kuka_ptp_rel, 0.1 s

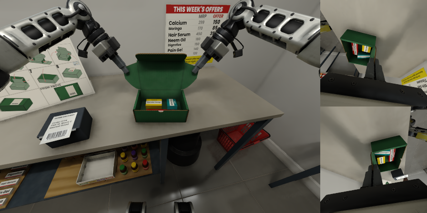R joints 102 32 -90 58 -56 87 -62, 567 -148 177, 0 53 -85, -100 0 0, 2. L joints 98 33 -80 60 -64 89 -58, 566 147 176, 1 -53 -85, 100 1 0, 2. Torso joints 305. Base. Head 0 42. Camera 124 0 365, 74 0 -67, 0 -100 0

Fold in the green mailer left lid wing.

R: PTP_REL {A1 0.92, A2 3.05, A3 -0.88, A4 6.80, A5 -1.78, A6 -4.70, A7 9.09}
R: GRIP(0.4)
L: PTP_REL {A1 0.32, A2 3.19, A3 -0.63, A4 6.95, A5 -1.73, A6 -4.34, A7 9.09}
L: GRIP(0.0)
